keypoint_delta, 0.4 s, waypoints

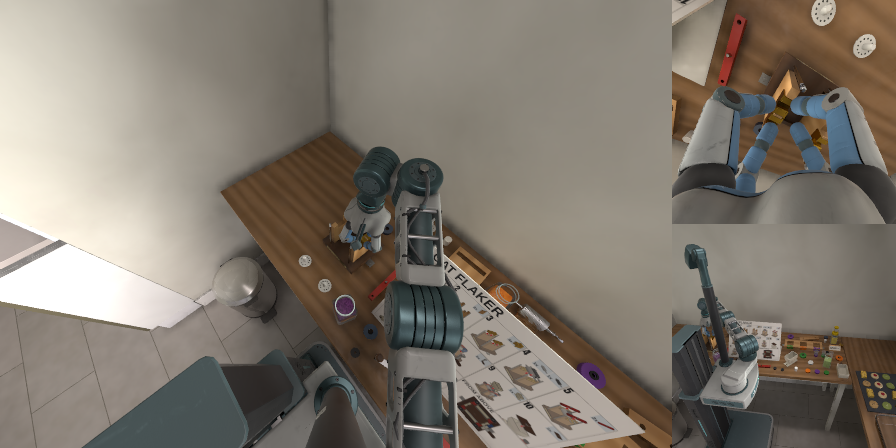R 75 601 309, 0 100 1, -43 -1 90, 33, tips 0 -27 157, 25 0 156, 0 25 156, -24 0 156. Base. Head 141 60. Camera 761, 0 87 50, 100 0 0

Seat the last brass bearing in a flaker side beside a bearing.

R500456500503500493496500506t500498500i505500501m500504501r496500501 E500500
